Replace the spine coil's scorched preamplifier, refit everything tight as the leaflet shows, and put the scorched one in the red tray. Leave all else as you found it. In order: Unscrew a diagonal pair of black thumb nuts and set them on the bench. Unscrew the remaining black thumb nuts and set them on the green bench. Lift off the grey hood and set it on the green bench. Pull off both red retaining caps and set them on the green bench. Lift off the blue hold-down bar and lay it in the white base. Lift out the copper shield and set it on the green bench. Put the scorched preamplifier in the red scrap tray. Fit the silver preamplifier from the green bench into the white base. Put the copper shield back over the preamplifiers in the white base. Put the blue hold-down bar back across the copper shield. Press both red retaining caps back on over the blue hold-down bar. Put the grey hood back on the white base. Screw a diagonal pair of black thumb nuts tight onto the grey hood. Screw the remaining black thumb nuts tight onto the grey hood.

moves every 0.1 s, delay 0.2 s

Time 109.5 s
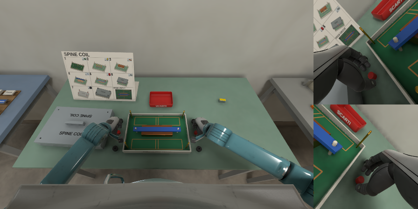C553 R557654321500600500501500600035t515522624i524571625m506572625e610591248 L451654322500600500499500400034t515478624i524428626m506429625e415604233 E500553

R450481501e467516519 L548482501
R451487501e466515519 L547487500
R462491501 L537491500e522504513
R477495500 L522495500e509500511
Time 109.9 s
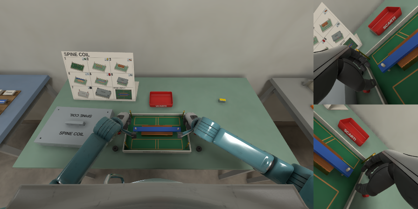C553 R542645322500600499501501600035t515522624i524571625m506572625e602595254 L465645322500600500499500400034t515478624i524428626m506429625e425607237 E500553

L509498500e502499506
R498499500
L500500500500500500500
hold
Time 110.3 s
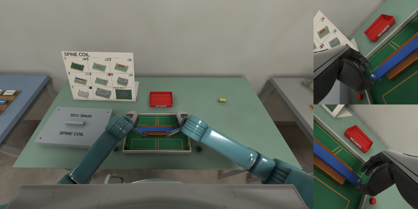C553 R532642322500600499501501600035t515522624i524571625m506572625e593598258 L476642322500600500499500400034t515478624i524428626m506429625e431608241 E500553

R500502500 L500501500
R501509500 L500509500
R501516500 L500516500
R500517500 L500517500
R500513500 L501513500
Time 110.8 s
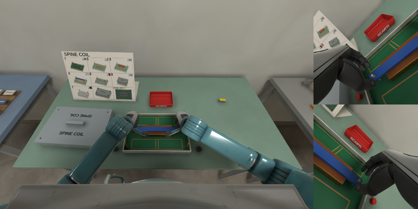C553 R532643322500600499501501600035t515522624i524571625m506572625e593598257 L476643322500600500499500400034t515478624i524428626m506429625e431608241 E500553

R500507500 L501507500
L500502500
hold
hold
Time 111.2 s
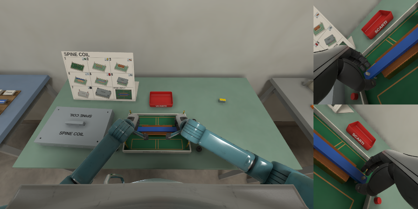C553 R532649322500600499501501600035t515522624i524571625m506572625e593599256 L476649323500600500499500400034t515478624i524428626m506429625e431608240 E500553

Rt500505500i500495500m500495500 Lt500496500i500506500m500505500
hold
Rt500505500i500495500m500495500 Lt500496500i500506500m500505500
Rt500504500i500495500m500495500 Lt500496500i500506500m500505500
Rt500504500i500495500m500495500 Li500506500m500505500
